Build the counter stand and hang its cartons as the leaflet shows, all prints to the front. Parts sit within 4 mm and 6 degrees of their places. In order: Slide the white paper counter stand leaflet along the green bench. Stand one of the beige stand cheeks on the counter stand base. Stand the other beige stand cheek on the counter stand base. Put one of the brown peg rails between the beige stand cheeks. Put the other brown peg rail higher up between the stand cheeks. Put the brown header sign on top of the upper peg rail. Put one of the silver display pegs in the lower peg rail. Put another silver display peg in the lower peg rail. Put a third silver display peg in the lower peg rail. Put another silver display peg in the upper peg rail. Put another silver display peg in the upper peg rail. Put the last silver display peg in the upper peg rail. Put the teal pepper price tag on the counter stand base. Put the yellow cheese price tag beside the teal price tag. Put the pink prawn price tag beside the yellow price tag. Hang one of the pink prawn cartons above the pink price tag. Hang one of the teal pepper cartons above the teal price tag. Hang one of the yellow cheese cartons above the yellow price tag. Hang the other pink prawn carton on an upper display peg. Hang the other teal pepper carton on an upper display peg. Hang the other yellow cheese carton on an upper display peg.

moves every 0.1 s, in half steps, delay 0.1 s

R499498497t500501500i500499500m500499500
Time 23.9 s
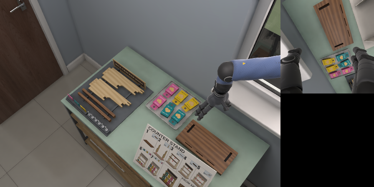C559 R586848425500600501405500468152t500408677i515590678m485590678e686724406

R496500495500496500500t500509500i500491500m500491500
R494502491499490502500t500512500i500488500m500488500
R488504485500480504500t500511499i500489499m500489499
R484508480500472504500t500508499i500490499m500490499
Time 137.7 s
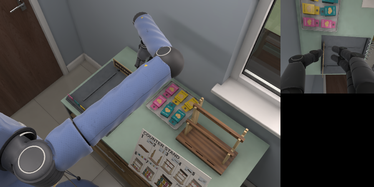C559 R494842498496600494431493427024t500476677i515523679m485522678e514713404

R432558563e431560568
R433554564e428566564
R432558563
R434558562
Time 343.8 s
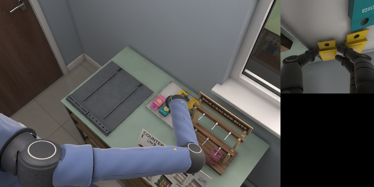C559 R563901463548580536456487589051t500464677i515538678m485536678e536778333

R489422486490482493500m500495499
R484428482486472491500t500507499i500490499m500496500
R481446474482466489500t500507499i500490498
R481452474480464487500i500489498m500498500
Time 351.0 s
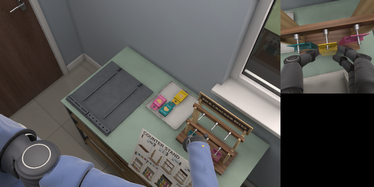C559 R567875381532590530557507418048t500464677i515540679m485529677e541734265

Rt500495500m500509501
Ri500500499
Ri500497500m500506501
Ri500497500
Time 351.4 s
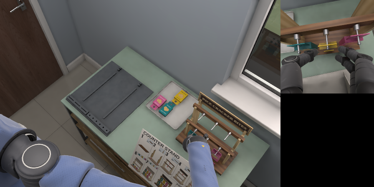C559 R567875381532590530557507418058t500459677i515542678m485537678e541734265

R496496498i500498500
R490490493
R484484485
R481480481
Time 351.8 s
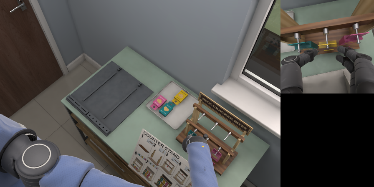C559 R566874380532590530557507418058t500459677i515540678m485539678e541734264

R481480484
R488488491
hold
R497498500
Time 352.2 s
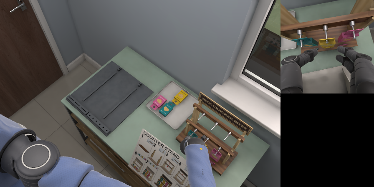C559 R564871378532590530557507418058t500459677i515540678m485539678e540733260

hold
hold
hold
Rt500501500i500499500m500499500
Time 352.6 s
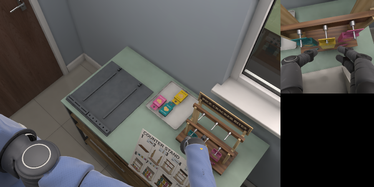C559 R564871378532590530557507418058t500459677i515540678m485539678e540733260

R498496501t500510500i500490500m500491500
R500494503500502500500t500513500i500488500m500488500
R501494502501504502500t500513500i500487500m500488500
R501494502501506502500t500513500i500487500m500488500
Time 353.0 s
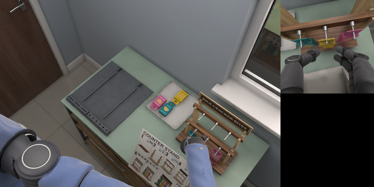C559 R564871378532590530556507418039t500469677i515531678m485530678e540733260

R501494502501506502500t500502500i500499500m500499500
R500494503503504500500t500508497i500494498m500494498
R500494503503504500500t500505500i500495500m500496500
R500494503501504502500t500504500i500495500
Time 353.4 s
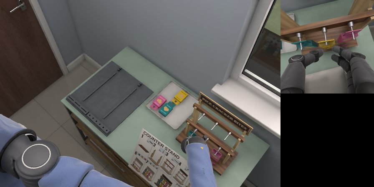C559 R565871379532590530553509416021t500479676i515522678m485523677e540733261

R501494502501504502500i500496501m500497501
R501494502500506500500t500505498i500496499m500496499
R501494502502506499500t500513496i500491497m500491497
R500492503503504500500t500499501i500499500m500499500
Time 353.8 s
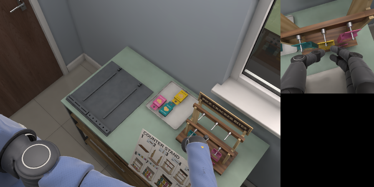C559 R566870379533590529550510414011t500484675i515517678m485518678e540733261

R500494500501504502500i500502501
R501494502501504502500t500493502
R500494503501504502500
R501494502501504502500
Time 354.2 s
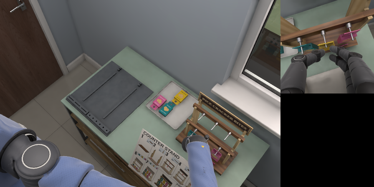C559 R566869380533590530547512413013t500482677i515516678m485517678e540733261

R504494505i500501500
R506496508
R508496511
R508498511
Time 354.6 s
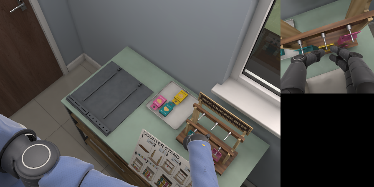C559 R568869381532590530546512412013t500481676i515517678m485517678e540733262

R507496510
R506496508
R501496504
R493496498
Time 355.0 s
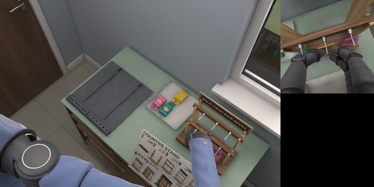C559 R570869383532590529546512412013t500481676i515517678m485517678e541733264

R486492488
R484490485
R486490488
hold
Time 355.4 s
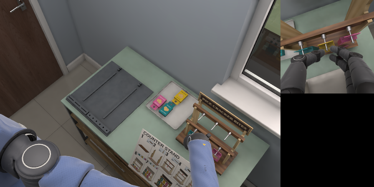C559 R568868381532590530546512412013t500481676i515517678m485517678e540733262

hold
hold
hold
hold
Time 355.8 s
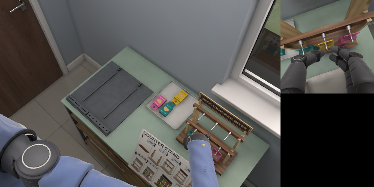C559 R567868381532590529546512412013t500481676i515517678m485517678e540732262

hold
hold
hold
hold
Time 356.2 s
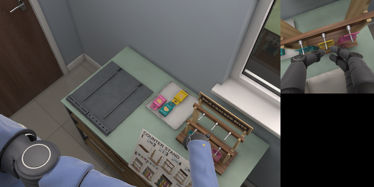C559 R567868381532590530546512412013t500481676i515517678m485517678e540732262

hold
hold
R504502505502502499500
R510504510
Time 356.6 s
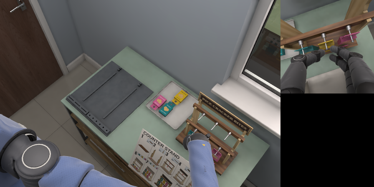C559 R568868381532590530546512412013t500481676i515517678m485517678e540732262

R508502511502502499500
R506498508
R504498505
R501496504
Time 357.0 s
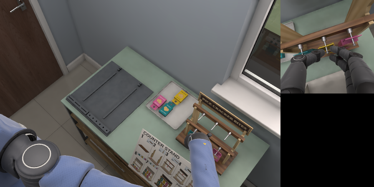C559 R570869383533589530545513411013t500481676i515517678m485517678e541733264

R498496501
R495496496
R486492488
R482488483
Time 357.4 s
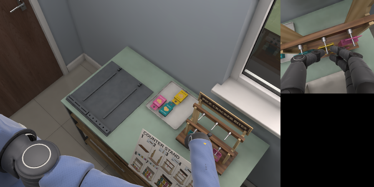C559 R570869383533589530545513412013t500481676i515517678m485517678e541733264

R486490488
hold
hold
hold
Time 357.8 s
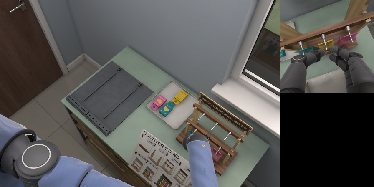C559 R568868381534589530545513412013t500481676i515517678m485517678e540733262

hold
hold
hold
R491478492t500494500i500505500m500505500
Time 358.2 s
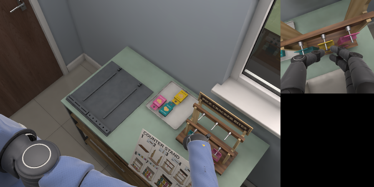C559 R568868381533589530545513412013t500481676i515517678m485517678e540733262

R482460486500502500500t500486500i500514500m500514500
R470442487502508503500t500482500i500518500m500518500
R460438497505516506500i500514500m500514500
R463454517509524508500
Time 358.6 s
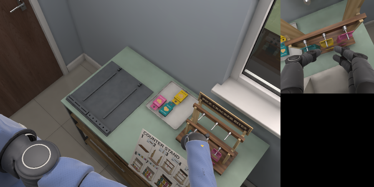C559 R564860379533589530541515410043t500466677i515532678m485532678e538731257

R469480535510532510500
R475494546511534512500e519502546
R473494547514534512500
R472492546514534512500
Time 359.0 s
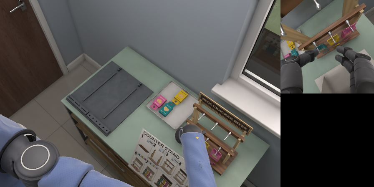C559 R558856386533589530519525405052t500462676i515537678m485536678e540731261

R470494540513534510500
R469492543513534510500
R471494544514534512500
R472496546514534512500
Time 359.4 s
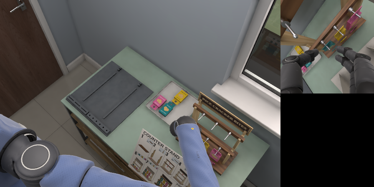C559 R553855396533589531492536407052t500462676i515537678m485536678e543732270

R472496543513534510500
R472496543513534510500
R472496543514534512500
R472496543512534513500e509506548
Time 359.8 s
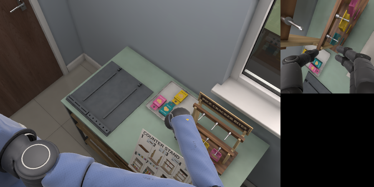C559 R548855405534589532467543416052t500462676i515537678m485537678e546734280

R471496544514534512500e507506550
R472498543513534510500e507508550
R473502540513534510500e506510548
R472502543514534512500
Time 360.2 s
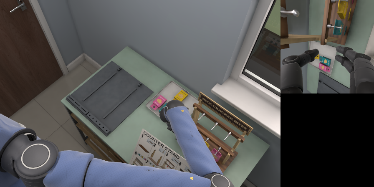C559 R542855415534588532443547432052t500462676i515537678m485537678e547735291

R474504542514534512500
R474506542512532513500
R473510540512532513500
R471514539514534512500
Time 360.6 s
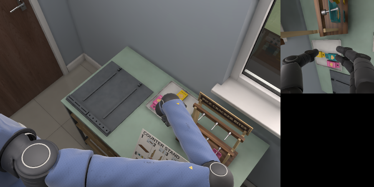C559 R538857424533588533425546453052t500462676i515537678m485537678e548738301

R474514539514534512500
R476516538514534512500
R474518539514532512500
R474520539514532512500
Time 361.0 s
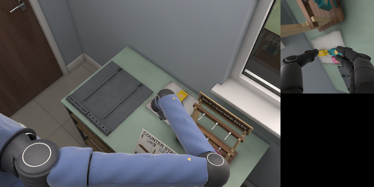C559 R533861432534588534412542479052t500462676i515537678m485537678e548743311

R474522539514534512500e497524540
R475522536514534512500e496522538
R475520536514532512500
R475520536512532513500
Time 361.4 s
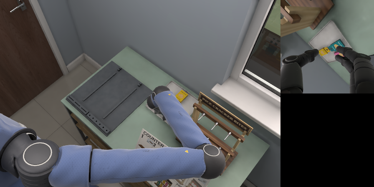C559 R528866441534587535406534505052t500462676i515537678m485537678e547748320

R475522536514534515500
R474520539515534514500
R475522536514532512500
R474520539514532512500
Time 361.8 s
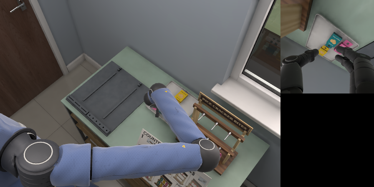C559 R524872449533587535408523531052t500462676i515537678m485537678e545754328

R476522538514534512500e486532535
R474522539514534512500e486530535
R476522538514532512500e484532532
R475522536514532512500
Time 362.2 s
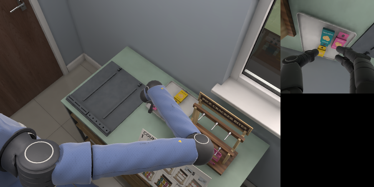C559 R519877457534587536417510554052t500462676i515537678m485537678e542761336

R475522536514534512500
R473522537514534512500
R476526538514532512500
R480542530513526510500
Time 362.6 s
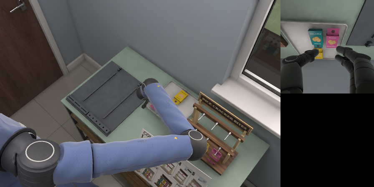C559 R515882465535587536432497574052t500462676i515537678m485537678e538769343

R483556520510518507500e480538517
R490556510505510504500
R494542505503504500500
R497522500
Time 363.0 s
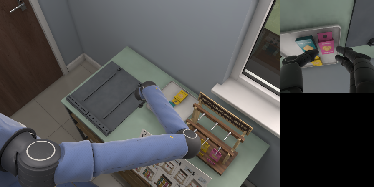C559 R512894470535586536442490581052t500462676i515537678m485537678e534777348

hold
R499496498
hold
hold
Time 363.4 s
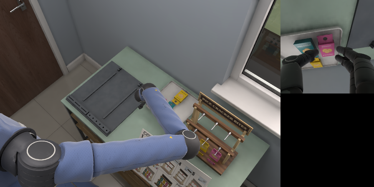C559 R512896469535586537442489581052t500462676i515537678m485537678e533779348

hold
R499504498501498502500
R499510498
R499512498
R497510500
